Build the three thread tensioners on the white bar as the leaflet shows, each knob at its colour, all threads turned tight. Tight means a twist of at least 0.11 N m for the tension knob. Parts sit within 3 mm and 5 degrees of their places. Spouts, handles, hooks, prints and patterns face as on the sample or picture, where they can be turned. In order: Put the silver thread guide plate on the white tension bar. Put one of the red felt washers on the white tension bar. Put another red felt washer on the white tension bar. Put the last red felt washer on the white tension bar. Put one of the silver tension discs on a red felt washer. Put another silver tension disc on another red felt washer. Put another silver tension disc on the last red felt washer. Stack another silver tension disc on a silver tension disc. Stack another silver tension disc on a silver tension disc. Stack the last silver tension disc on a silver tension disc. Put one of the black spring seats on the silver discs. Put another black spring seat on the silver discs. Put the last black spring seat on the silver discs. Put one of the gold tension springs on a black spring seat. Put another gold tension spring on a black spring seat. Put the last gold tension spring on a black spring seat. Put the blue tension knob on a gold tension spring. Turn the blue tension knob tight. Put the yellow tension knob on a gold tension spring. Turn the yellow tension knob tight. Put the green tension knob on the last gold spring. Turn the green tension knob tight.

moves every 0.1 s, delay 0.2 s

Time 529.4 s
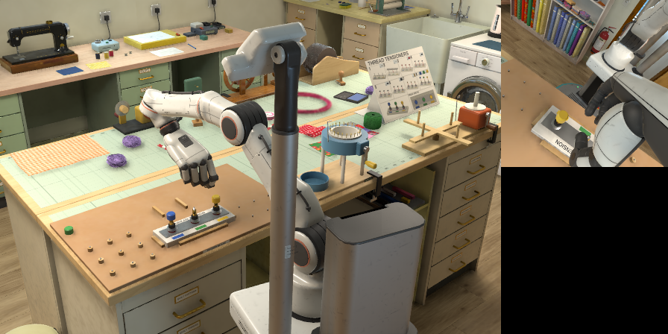C527 R457721663509599508572499431021t524537655i524596656m509562605r486557594l470556584e494641601

R471503493500480500500
R472503494500481501500
R472503495501481501500
R472503495501481501500
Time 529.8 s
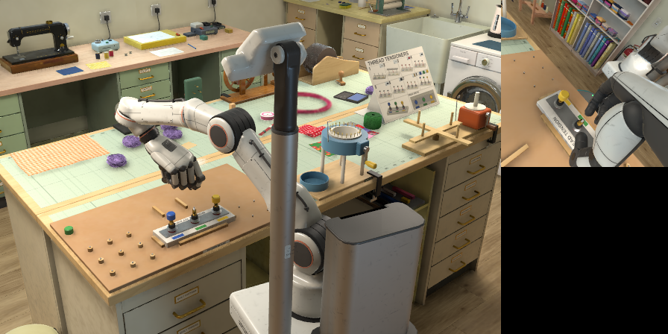C527 R442723660506599510591499458021t524537655i524596656m509562605r486557594l470556584e487644597

R471503494500481500500
R472503494500481500500
R471503494501481501500
R472503494501481502500
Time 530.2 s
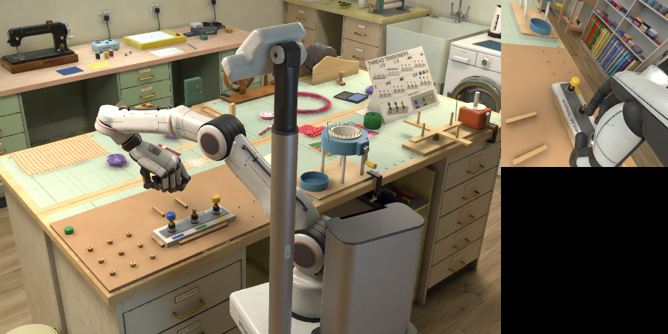C527 R429725658503599511599498486021t524537655i524596656m509562605r486557594l470556584e480647593

R471504494501480501500
R471504494500480501500
R471504494500481501500
R472504495501481501500
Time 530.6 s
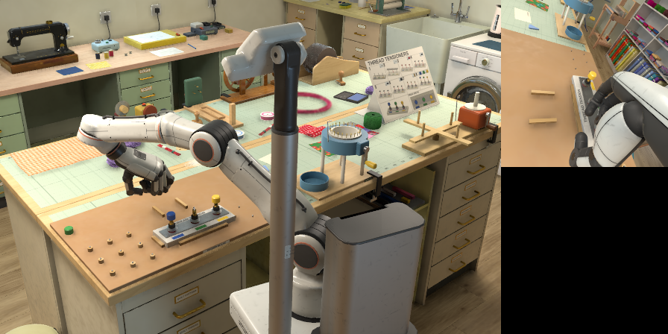C527 R416727655499599512599499516021t524537655i524596656m509562605r486557594l470556584e476650589

R471505495501481501500
R471505495500481501500
R471505495500480502500
R471505495501480502500
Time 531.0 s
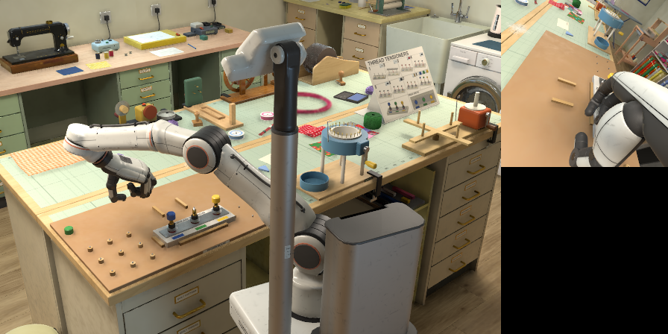C527 R403730653497599511590499543021t524537655i524596656m509562605r486557594l470556584e472652585

R472505495501481501500
R472506495500481501500
R472506495500481502500
R471505495500481502500
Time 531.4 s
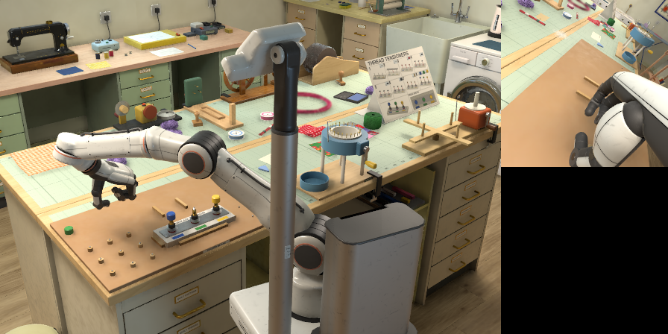C527 R390733651494599509574499567021t524537655i524596656m509562605r486557594l470556584e469654581

R471506495500481502500
R470507495500480502500
R471507495500480501500
R472507496501481501500
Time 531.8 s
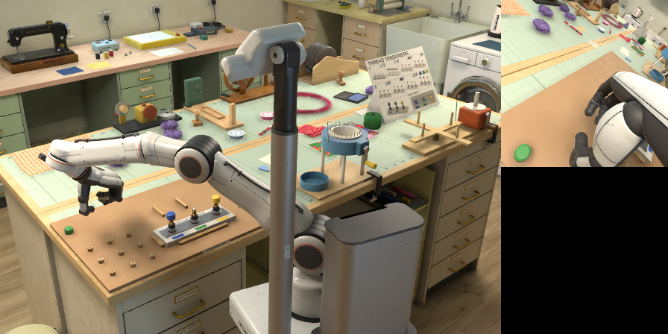C527 R378736649491599506555500584021t524537655i524596656m509562605r486557594l470556584e467656579

R472507496500481502500
R471507496500481502500
R473510496500483502500
R476514496500484502500
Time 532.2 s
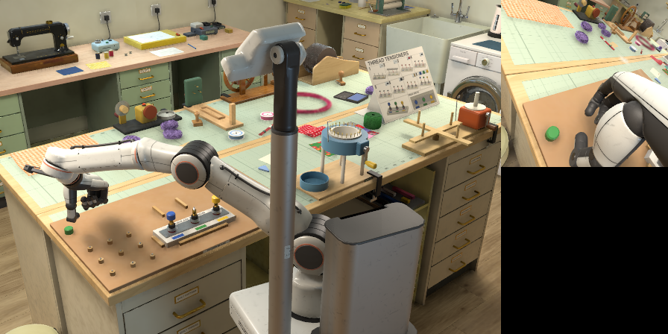C527 R363740646490600502524500597021t524537655i524596656m509562605r486557594l470556584e464659578

R484516498500488502500
R492513499500494502500
R498509500500498502500
hold
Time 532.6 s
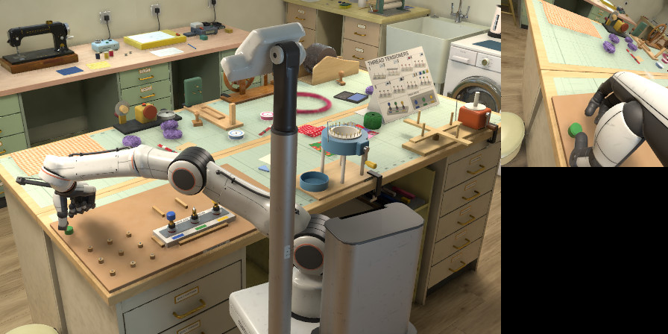C527 R354747644490599500504500600021t524537655i524596656m509562605r486557594l470556584e462664579

R502499500
hold
hold
hold
